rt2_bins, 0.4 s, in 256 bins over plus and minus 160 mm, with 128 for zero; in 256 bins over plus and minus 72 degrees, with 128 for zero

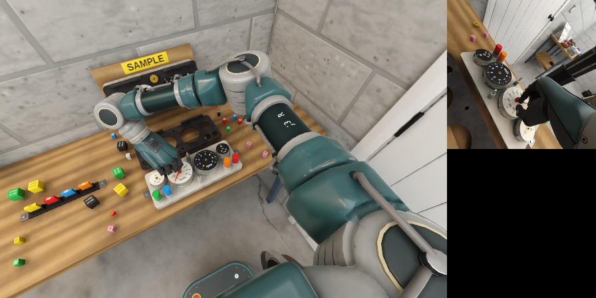R 459 -21 69, -2 -2 -100, -84 -54 2, 0, tips 16 42 120, 16 61 122, 6 43 72, -10 40 64, -21 39 58. Base. Camera 116 -34 598, 52 -24 -82, -43 -90 0

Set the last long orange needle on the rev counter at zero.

0 131 91 148 128 128 99 217 126 107 135 125 145 134 128 128 129 128 128 129 128 128 130 128 128 128
